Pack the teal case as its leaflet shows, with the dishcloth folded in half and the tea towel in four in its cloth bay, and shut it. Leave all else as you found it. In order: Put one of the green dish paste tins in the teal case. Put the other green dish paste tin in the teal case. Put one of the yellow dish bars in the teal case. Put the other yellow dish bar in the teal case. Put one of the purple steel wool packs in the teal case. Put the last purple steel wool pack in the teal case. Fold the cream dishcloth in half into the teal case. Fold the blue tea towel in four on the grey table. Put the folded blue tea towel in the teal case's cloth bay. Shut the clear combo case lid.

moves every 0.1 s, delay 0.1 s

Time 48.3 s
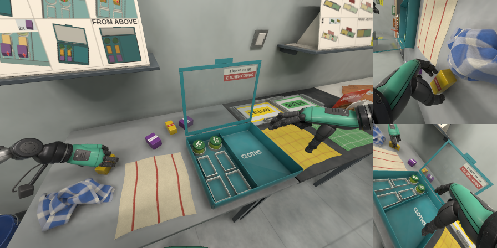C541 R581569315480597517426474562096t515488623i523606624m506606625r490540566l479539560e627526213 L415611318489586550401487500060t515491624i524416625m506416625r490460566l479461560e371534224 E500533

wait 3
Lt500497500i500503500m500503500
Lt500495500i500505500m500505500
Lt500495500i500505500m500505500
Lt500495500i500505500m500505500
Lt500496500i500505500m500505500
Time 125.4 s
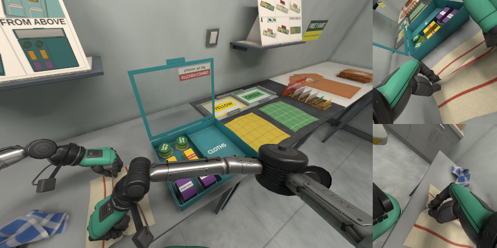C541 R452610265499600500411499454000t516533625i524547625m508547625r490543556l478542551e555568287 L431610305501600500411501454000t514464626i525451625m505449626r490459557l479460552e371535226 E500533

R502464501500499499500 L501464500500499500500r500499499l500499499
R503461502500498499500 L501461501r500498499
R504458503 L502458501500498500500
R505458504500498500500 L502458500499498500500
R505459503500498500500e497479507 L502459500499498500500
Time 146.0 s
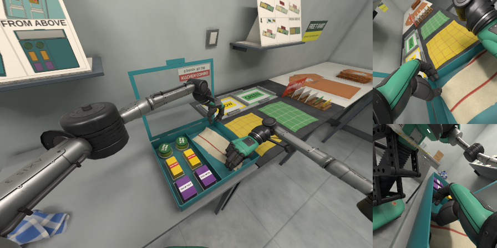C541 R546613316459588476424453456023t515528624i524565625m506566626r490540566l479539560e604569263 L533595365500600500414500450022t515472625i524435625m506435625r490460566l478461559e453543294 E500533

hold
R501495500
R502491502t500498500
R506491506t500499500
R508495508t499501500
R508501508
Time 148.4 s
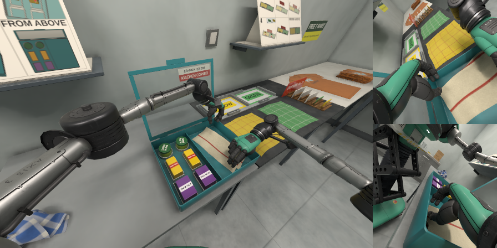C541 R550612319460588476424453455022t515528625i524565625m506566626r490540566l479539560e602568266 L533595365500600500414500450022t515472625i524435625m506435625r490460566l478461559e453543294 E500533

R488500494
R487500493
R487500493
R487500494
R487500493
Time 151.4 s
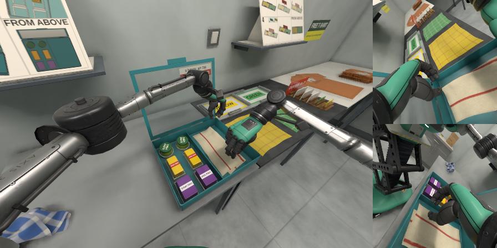C541 R545593317484598491415481450023t515528624i524565625m506566626r490540566l479539560e609559264 L533588365500600500413500450022t515472625i524435625m506435625r490460566l478461559e453539294 E500533

B459505549
B450505561
B443506569
R500499498 B439506574
B438506576
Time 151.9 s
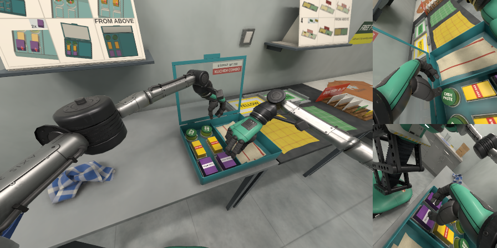C541 R545593317484598491415482450023t515528624i524565625m506566626r490540566l479539560e611559265 L533587365500600500414500450022t515472625i524435625m506435625r490460566l478461559e456539299 E500533

L500499499 B439506575
B443506570
B450506561
B460505549
B471504536
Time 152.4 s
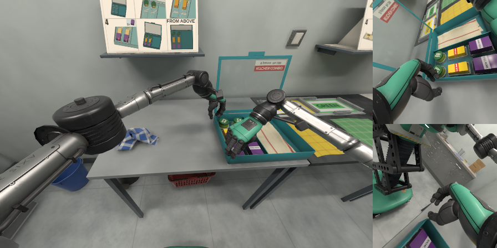C541 R545592317484598491415482450023t515528624i524565625m506566626r490540566l479539560e611559266 L533587365500600501414501450022t515472625i524435625m506435625r490460566l478461559e455540298 E500533

B483502521
hold
R501501503500500500500
R501501502
hold
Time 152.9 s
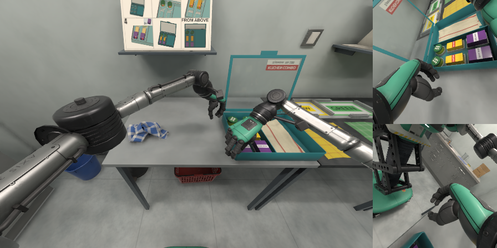C541 R545593317484598491415482450023t515528624i524565625m506566626r490540566l479539560e609559264 L533587365500600500414500450022t515472625i524435625m506435625r490460566l478461559e452539294 E500533

hold
hold
hold
hold
R499498503497503501500t500495500i500505501m500505500 L489500501500495500500t500505500i500495500m500495500
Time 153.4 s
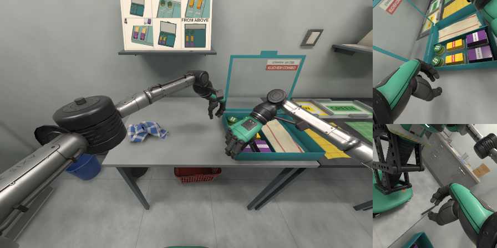C541 R545593317484598491415482450023t515528624i524565625m506566626r490540566l479539560e609559265 L533587365500600500413500450022t515472625i524435625m506435625r490460566l478461559e452539294 E500533

R497496505494507502500t500491500i500509501m500509500 L476499500500490500500t500509500i500491500m500491500
R495495507492511503500i500508500 L464499500500485500500
R494495509491514504500 L458500500500483500500
R495494510489515505500 L454500501500481500500e455493496
R495494510489515505500 L454501501500480500500e459492494
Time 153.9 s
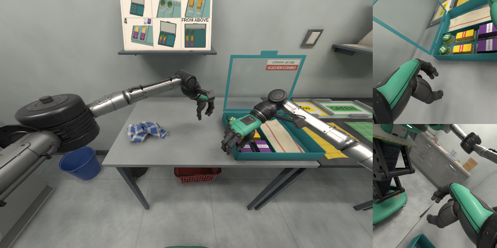C541 R543591320477596482409472468040t515519624i524574625m506575626r490540566l479539560e608560265 L518587365500600501427500432040t515480625i524426625m506426625r490460566l478461559e437539295 E500533

R495494509489515504500 L454500500500480500500e462493492
R495494509489515504500 L454500500500480500500e466494491
R495494510489515505500 L453501500500481500500e468495490
R495495510489515505500 L453500501499481500500
R495495509489515505500 L453500501499480500500
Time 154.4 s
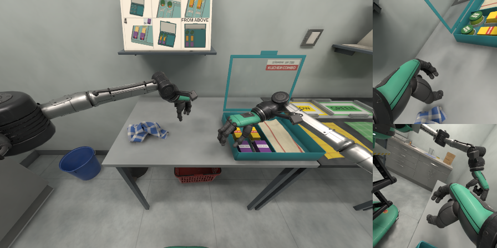C541 R539587325463588471408461500041t515519624i524575625m506575626r490540566l479539560e607561265 L493588365500600501456501410040t515480625i524426625m506426625r490460566l478461559e417535290 E500533

R496495509489515504500 L455500501500480500500
R496494509489515504500 L457501500500482500500
R495494509489515505500 L462502500500484501500
R495494509489515505500 L475508500500489501500e490499494
R495495509489515505500 L489513500
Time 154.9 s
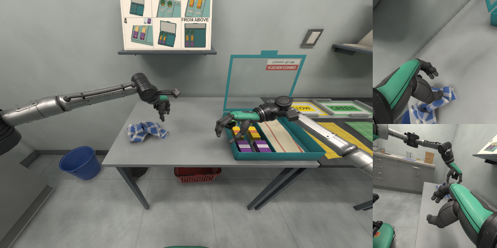C541 R536584330448578466415457532041t515519624i524575625m506575626r490540566l479539560e608563263 L471588366500600501487501401040t515481625i524426625m506426625r490460566l478461559e405535284 E500533

R495495509489515505500e505498493 L498509500499499500500
R495495509489515504500
R496494508489515504500 L500499500
R495495507489515505500
R495494508490515505500 L500500500
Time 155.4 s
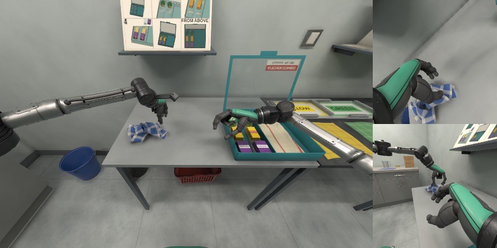C541 R533581335433566467431461561041t515519624i524575625m506575626r490540566l479539560e611563260 L470592366500600500489501401040t515481625i524426625m506426625r490460566l478461559e404535283 E500533

R495494508490515505500
R495495508489515504500
R495495508489515504500
R494495508489515505500
R495494507489515505500
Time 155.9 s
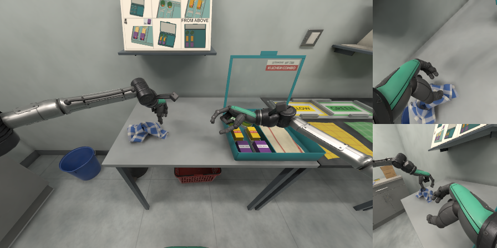C541 R530578339420555475454471584041t515519624i524575625m506575626r490540566l479539560e613562256 L470592366500600500489501401040t515481625i524426625m506426625r490460566l478461559e404536283 E500533

R495494507489515505500
R494494507489515505500
R494495508489515504500
R494495507489514504500
R495494507490514504500e506482501
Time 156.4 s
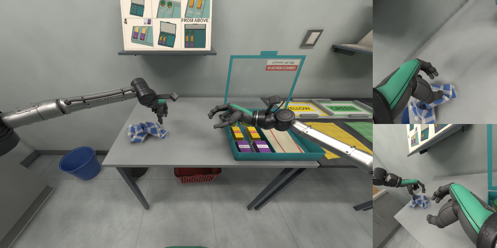C541 R527575344411544488480487597041t515519624i524575625m506575626r490540566l479539560e616558253 L470592366500600501489501401040t515481625i524426625m506426625r490460566l478461559e404536283 E500533

R495494506491513504500
R497495504493510503500
R497497502494506502500
R499498502497503501500
hold
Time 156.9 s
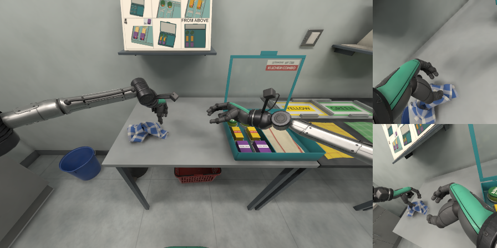C541 R525572347407538498498500600041t515519624i524575625m506575626r490540566l479539560e618551254 L470592366500600501489501401040t515481625i524426625m506426625r490460566l478461559e404535283 E500533

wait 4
R499500499 L499499499
hold
hold
hold
L502510500
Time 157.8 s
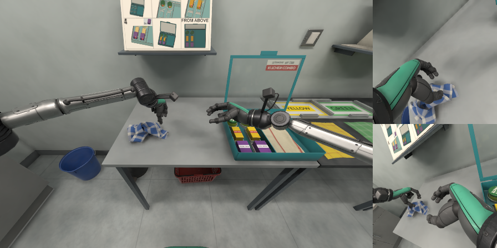C541 R524573347407538499498500600041t515519624i524575625m506575626r490540566l479539560e618550255 L470592366500600501489501401040t515481625i524426625m506426625r490460566l478461559e404535283 E500533

L503520500
L503527500
L503528500501500500500
L502526500
L501523500
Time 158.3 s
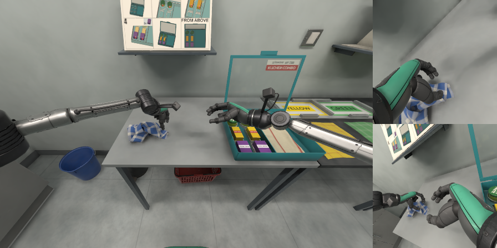C541 R524573347407538499499500600041t515519624i524575625m506575626r490540566l479539560e618550254 L471603366500600501488501401040t515481625i524426625m506426625r490460566l478461559e405540284 E500533

L500522500
L500522500
L500519500e504505502
L500515500
L500509499
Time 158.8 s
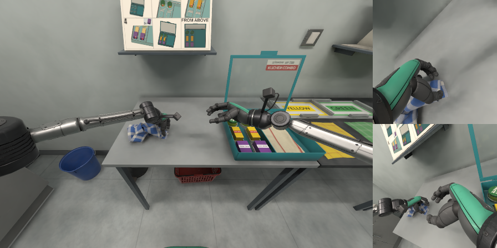C541 R524573347407538499499500600041t515519624i524575625m506575626r490540566l479539560e618550254 L471614366500600501489501401040t515481625i524426625m506426625r490460566l478461559e407545284 E500533

hold
R500499499
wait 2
L500501500
L500502500
L500503500
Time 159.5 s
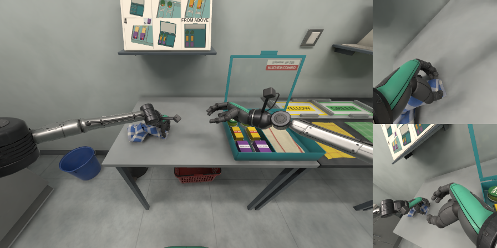C541 R524572347407538499499500600041t515519624i524575625m506575626r490540566l479539560e618550254 L471616366500600501489501401040t515481625i524426625m506426625r490460566l478461559e407545284 E500533

L500503500
L500503500
L500503500
hold
hold
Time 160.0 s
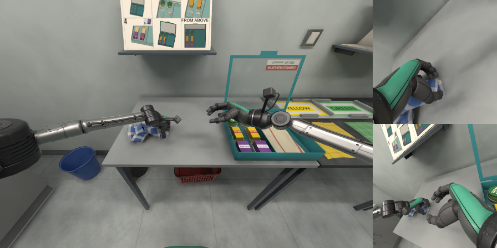C541 R524572347407538499498500600041t515519624i524575625m506575626r490540566l479539560e618550255 L471617366500600501489501401040t515481625i524426625m506426625r490460566l478461559e408546285 E500533

hold
L499503500500500501500t500498500m500501500
Lt500494500i500504500m500505500
hold
Li500504500m500505500
Lt500495500i500504500m500505500
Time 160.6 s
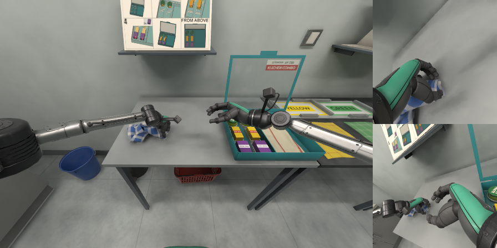C541 R524572347407537499498500600041t515519624i524575625m506575626r490540566l479539560e618550255 L471617366500600501489501401034t515478625i524429625m506430625r490460566l478461559e408546285 E500533

Lt500495500m500505500
Lt501495500i500504500m500505500
Lt501494499i500504500m500505500
Lt501494499i500504500m500505500
Lt501494500i500504500m500505500
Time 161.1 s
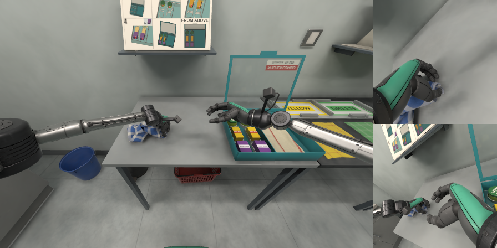C541 R524572347407537499498500600041t515519624i524575625m506575626r490540566l479539560e618550255 L471617366500600501489501401023t514474625i524434625m506437625r490460566l478461559e408546285 E500533

L500503500i500504500m500505500
Lt500496500i500504500m500505500
L500504500t500494500i500504500m500505500
Lt501494500i500504500m500505500
Lt501494500i500504500m500505500
